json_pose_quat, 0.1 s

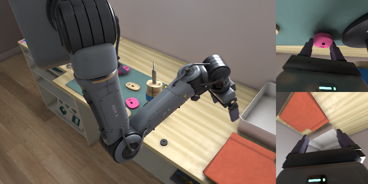R 469 -215 287, 34 0 -94, 0 100 0, 94. L 303 532 38, 57 4 -82, -6 100 0, 57. Base. Camera -22 -716 948, 24 72 -65, 93 -37 -7
{"right": {"position": [0.469, -0.215, 0.287], "rotation": [0.174, 0.001, 0.985, -0.001], "gripper": 0.094}, "left": {"position": [0.303, 0.532, 0.038], "rotation": [0.299, -0.030, 0.954, 0.011], "gripper": 0.057}, "base": [0.000, 0.000, 0.000]}

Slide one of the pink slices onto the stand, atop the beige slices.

{"left": {"position": [0.305, 0.516, 0.072], "rotation": [0.300, -0.011, 0.954, 0.005], "gripper": 0.047}}
